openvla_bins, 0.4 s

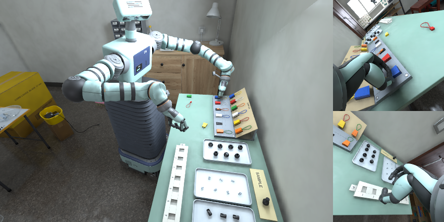R 50 82 743, 6 78 62, 81 32 -49, 16, tips 14 19 91, 14 60 92, 5 36 62. L 359 -94 1161, -9 78 62, 20 -59 78, 0, tips 14 -35 90, 16 -41 91, 5 -38 53. Base. Camera 688, -6 -78 -62

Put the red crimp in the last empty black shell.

139 100 162 126 122 122 38 128 130 128 128 125 128 128 128 129 125 92 100 127 126 120 54 124 159 142 122 97 142 128 131 135 128 128 128
